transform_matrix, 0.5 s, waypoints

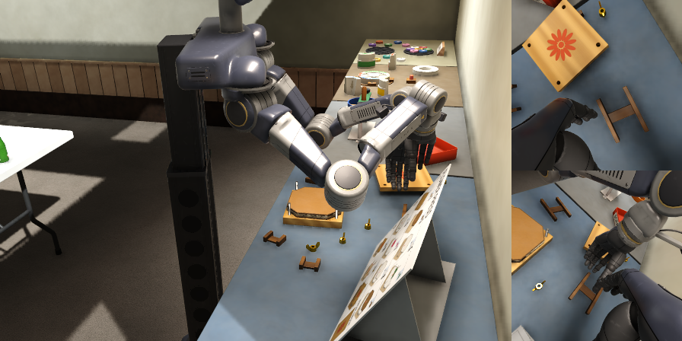R 498 -149 1053, -4 -20 -98, 19 96 -20, 96, tips 16 -12 123, 21 104 125, 4 106 125, -12 106 121, -28 102 103. L 515 -50 972, -7 -67 -74, -8 -74 67, 96, tips 15 12 123, 21 -102 125, 4 -106 125, -12 -106 121, -27 -102 103. Base. Camera 142 -1363 1658, -4 90 -44, 100 2 -5
right matrix: -0.981 0.192 -0.036 0.498 0.195 0.960 -0.200 -0.149 -0.004 -0.203 -0.979 1.053; gripper: 0.096; thumb: 0.016 -0.012 0.123; index: 0.021 0.104 0.125; middle: 0.004 0.106 0.125; ring: -0.012 0.106 0.121; little: -0.028 0.102 0.103
left matrix: 0.994 -0.081 -0.075 0.515 -0.111 -0.735 -0.669 -0.050 -0.001 0.673 -0.740 0.972; gripper: 0.096; thumb: 0.015 0.012 0.123; index: 0.021 -0.102 0.125; middle: 0.004 -0.106 0.125; ring: -0.012 -0.106 0.121; little: -0.027 -0.102 0.103
base: 0.000 0.000 0.000

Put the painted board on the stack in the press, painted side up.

right matrix: -0.839 0.522 -0.157 0.508 0.545 0.808 -0.224 -0.120 0.010 -0.274 -0.962 1.041; gripper: 0.066; thumb: 0.015 0.006 0.124; index: 0.021 0.088 0.125; middle: 0.004 0.087 0.125; ring: -0.012 0.087 0.122; little: -0.027 0.089 0.109
left matrix: 0.995 -0.080 -0.060 0.523 -0.100 -0.734 -0.672 -0.015 0.010 0.674 -0.738 0.970; gripper: 0.068; thumb: 0.015 -0.004 0.124; index: 0.021 -0.087 0.125; middle: 0.004 -0.085 0.125; ring: -0.012 -0.088 0.121; little: -0.027 -0.088 0.109
